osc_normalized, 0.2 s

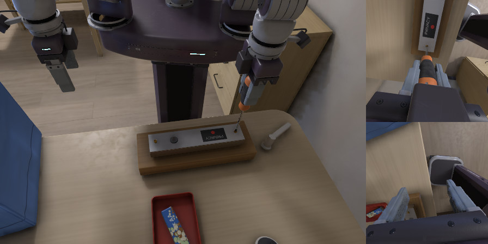R 276 -239 235, -1 0 -100, -97 -26 1, 75. L 286 199 226, 0 -1 -100, -97 -23 1, 30. Base. Camera 694 69 621, -62 -4 -79, -9 100 2

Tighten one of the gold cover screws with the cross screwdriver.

[0.000, 0.000, 0.000, 0.000, 0.000, 0.000, -0.59, 0.000, 0.000, 0.000, 0.007, -0.004, -0.706, 0.56, 0.000, 0.000, 0.000]
